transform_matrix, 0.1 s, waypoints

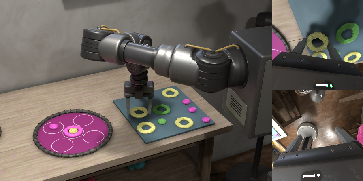R 448 -379 327, 0 0 -100, 0 -100 0, 110. L 471 347 40, 0 0 -100, -30 -95 0, 71. Camera -933 779 1010, 82 -25 -51, -29 -96 -1
right matrix: 1.000 0.000 -0.001 0.448 0.000 -1.000 0.001 -0.379 -0.001 -0.001 -1.000 0.327; gripper: 0.110
left matrix: 0.954 -0.300 0.002 0.471 -0.300 -0.954 -0.002 0.347 0.002 0.001 -1.000 0.040; gripper: 0.071

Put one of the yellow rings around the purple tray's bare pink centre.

right matrix: 1.000 0.002 0.000 0.448 0.002 -1.000 0.000 -0.378 0.000 0.000 -1.000 0.326
left matrix: 0.982 -0.190 0.002 0.482 -0.190 -0.982 -0.002 0.412 0.003 0.002 -1.000 0.054
